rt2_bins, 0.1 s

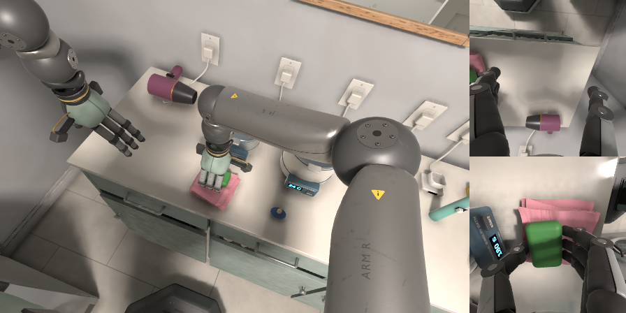R 527 25 44, 1 -1 -100, -100 0 -1, 46, tips 0 -36 145, 23 28 147, 0 28 147, -23 28 146. L 459 304 184, 10 2 -99, 1 100 2, 126, tips 0 76 145, 23 -79 144, 0 -84 142, -23 -90 138. Camera 191 -85 704, 54 10 -84, 33 -94 10

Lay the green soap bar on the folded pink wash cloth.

0 128 128 128 128 128 128 191 128 129 127 128 128 128 128 129 129 128 128 128 128 128 128 128 128 128 0 128 128 128 128 128 128 128 128 128 128 128 128
